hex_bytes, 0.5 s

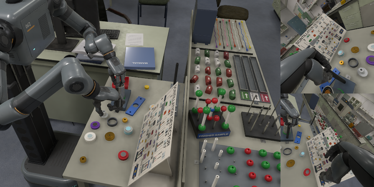R -109 641 641, 0 100 -1, 87 0 49, 44, tips 16 16 123, 26 77 124, 6 77 125, -13 41 66. L -111 780 973, 2 100 -4, -70 4 71, 6, tips 16 -34 123, 24 -58 125, 6 -55 124, -14 -43 56. Base. Camera 958, 1 66 75, 100 -2 0

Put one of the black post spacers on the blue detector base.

8008008008008008008A0800800800800800800800800800800800800800800800800800800CBE7F58F182D81C72982780074D81A7FE80881A800800800
